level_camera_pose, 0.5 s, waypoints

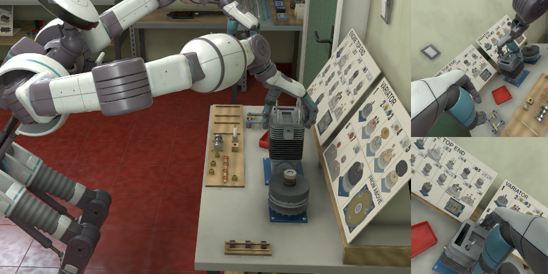R 236 715 1359, 0 100 1, 100 0 -6, 105, tips 22 -5 153, 30 121 154, 6 121 155. L 122 610 1665, 0 100 -1, -92 0 40, 11, tips 21 -36 153, 23 -80 155, 9 -54 93. Base. Camera 896, -1 49 87, 100 1 0
R559679590500600501600500494105t500500500i500500500m500500500 L531652666500600499408500540011t500500500i500500500m500500500 B500500500

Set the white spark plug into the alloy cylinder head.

R559672590500600502600500495111t499497500i500503500m500503500 L531653666500600499408500539011t499500500i500499500
